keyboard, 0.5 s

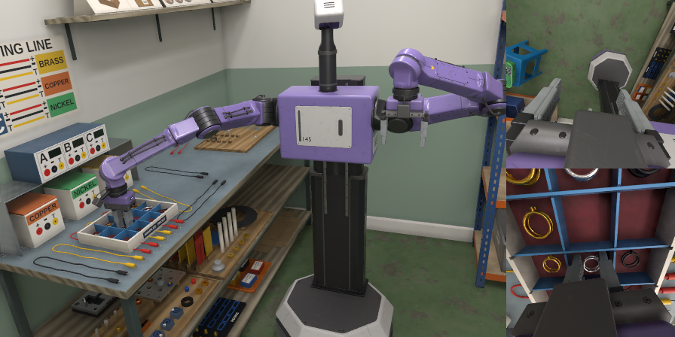R -497 690 1287, 0 100 1, 95 0 -30, 28. L 395 412 1158, 0 100 0, -92 0 39, 94. Base. Camera 714, -3 37 93, 100 8 0

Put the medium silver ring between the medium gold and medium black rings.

R> z15
